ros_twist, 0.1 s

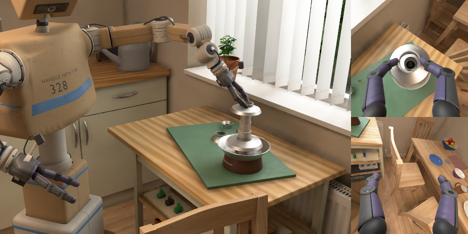R 359 -423 261, 82 28 -50, 46 -84 28, 126, tips 0 -74 146, 0 74 147. L 650 308 279, 66 3 -75, 5 -100 0, 44, tips 0 30 145, 0 -31 146. Base. Camera 857 -1149 776, -29 89 -36, 95 32 1

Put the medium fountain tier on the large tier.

right_twist: {linear: {x: 0.000, y: 0.000, z: 0.000}, angular: {x: 0.00, y: 0.00, z: 0.00}}
right_gripper: {position: 0.126}
right_thumb: {thumb_x: 0.000, thumb_y: 0.000, thumb_z: 0.000}
right_index: {index_x: 0.000, index_y: 0.000, index_z: 0.000}
left_twist: {linear: {x: 0.002, y: -0.016, z: -0.067}, angular: {x: 0.08, y: -0.05, z: 0.00}}
left_gripper: {position: 0.029}
left_thumb: {thumb_x: 0.000, thumb_y: 0.000, thumb_z: 0.000}
left_index: {index_x: 0.000, index_y: 0.000, index_z: 0.000}
cmd_vel: {linear: {x: 0.000, y: 0.000}, angular: {z: 0.00}}
